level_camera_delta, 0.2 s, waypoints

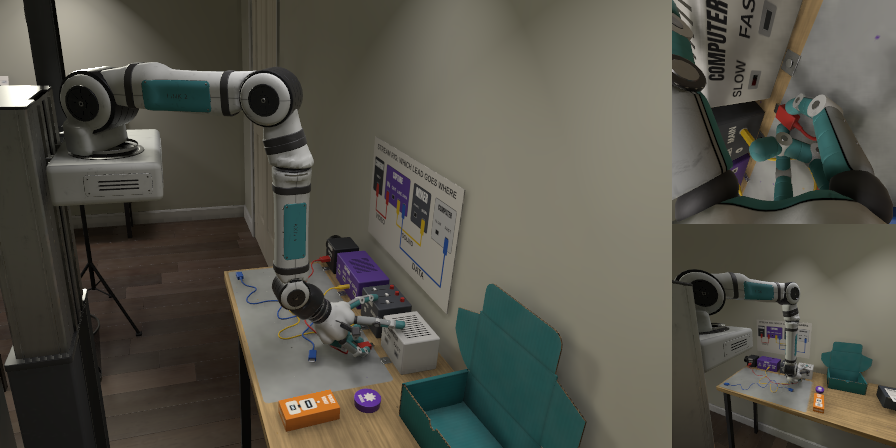R 98 728 1051, 67 69 26, -73 58 35, 93, tips 0 -124 124, 17 -7 147, -12 -17 93, -12 14 147, -111 -36 130. Base. Camera 745, 2 37 93, 100 -5 0

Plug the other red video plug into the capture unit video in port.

R500501500501501501497t500499500i493505500r507495500l498500499 B500501500
